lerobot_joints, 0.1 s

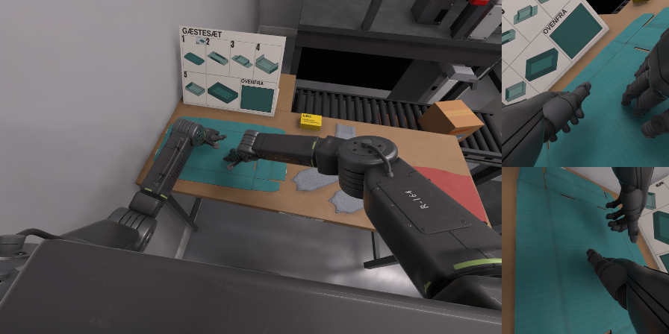R joints 66 -2 -108 59 -120 44 -142, 500 103 815, -18 -15 -97, 74 63 -23, 21, tips 47 87 63, 20 111 91, 4 129 85, -13 113 90, -33 102 73. L joints 18 17 -14 84 16 -66 8, 561 224 837, -8 0 -100, -99 8 8, 0, tips 54 -80 67, 19 -68 88, 4 -71 93, -11 -66 89, -27 -58 77. Torso joints 820. Base. Head 8 59. Camera 121 11 1474, 51 7 -86, 14 -99 0
{"right_j1.pos": 65.8, "right_j2.pos": -2.1, "right_j3.pos": -108.4, "right_j4.pos": 59.3, "right_j5.pos": -119.5, "right_j6.pos": 43.5, "right_j7.pos": -142.4, "right_grip.pos": 26, "right_thumb_x.pos": 46.6, "right_thumb_y.pos": 86.7, "right_thumb_z.pos": 62.9, "right_index_x.pos": 19.9, "right_index_y.pos": 111.5, "right_index_z.pos": 90.6, "right_middle_x.pos": 3.6, "right_middle_y.pos": 128.6, "right_middle_z.pos": 85.2, "right_ring_x.pos": -13.5, "right_ring_y.pos": 112.9, "right_ring_z.pos": 90.4, "right_little_x.pos": -33.0, "right_little_y.pos": 102.2, "right_little_z.pos": 73.1, "left_j1.pos": 18.2, "left_j2.pos": 17.0, "left_j3.pos": -14.2, "left_j4.pos": 84.2, "left_j5.pos": 16.2, "left_j6.pos": -65.7, "left_j7.pos": 8.0, "left_grip.pos": 0, "left_thumb_x.pos": 54.4, "left_thumb_y.pos": -80.2, "left_thumb_z.pos": 66.6, "left_index_x.pos": 19.0, "left_index_y.pos": -67.6, "left_index_z.pos": 87.8, "left_middle_x.pos": 3.8, "left_middle_y.pos": -70.9, "left_middle_z.pos": 93.3, "left_ring_x.pos": -11.3, "left_ring_y.pos": -65.7, "left_ring_z.pos": 88.9, "left_little_x.pos": -26.7, "left_little_y.pos": -57.7, "left_little_z.pos": 76.6, "t1.pos": 819.8, "forward.pos": 0.0, "left.pos": 0.0, "turn_left.pos": 0.0, "pan.pos": 8.3, "tilt.pos": 58.8}

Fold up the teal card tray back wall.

{"right_j1.pos": 64.6, "right_j2.pos": -0.4, "right_j3.pos": -107.2, "right_j4.pos": 63.8, "right_j5.pos": -123.9, "right_j6.pos": 45.7, "right_j7.pos": -138.9, "right_grip.pos": 23, "right_thumb_x.pos": 46.5, "right_thumb_y.pos": 86.8, "right_thumb_z.pos": 62.9, "right_index_x.pos": 21.4, "right_index_y.pos": 106.4, "right_index_z.pos": 94.6, "right_middle_x.pos": 3.7, "right_middle_y.pos": 128.5, "right_middle_z.pos": 85.3, "right_ring_x.pos": -12.5, "right_ring_y.pos": 109.4, "right_ring_z.pos": 92.9, "right_little_x.pos": -33.1, "right_little_y.pos": 103.3, "right_little_z.pos": 72.5, "left_j1.pos": 18.2, "left_j2.pos": 17.0, "left_j3.pos": -14.2, "left_j4.pos": 84.1, "left_j5.pos": 16.2, "left_j6.pos": -65.6, "left_j7.pos": 7.9, "left_grip.pos": 0, "left_thumb_x.pos": 53.8, "left_thumb_y.pos": -81.0, "left_thumb_z.pos": 66.6, "left_index_x.pos": 18.9, "left_index_y.pos": -67.5, "left_index_z.pos": 87.8, "left_middle_x.pos": 3.7, "left_middle_y.pos": -70.8, "left_middle_z.pos": 93.2, "left_ring_x.pos": -11.4, "left_ring_y.pos": -66.3, "left_ring_z.pos": 89.3, "left_little_x.pos": -26.7, "left_little_y.pos": -57.6, "left_little_z.pos": 76.5, "t1.pos": 820.2, "forward.pos": 0.0, "left.pos": 0.0, "turn_left.pos": 0.0, "pan.pos": 8.3, "tilt.pos": 58.8}
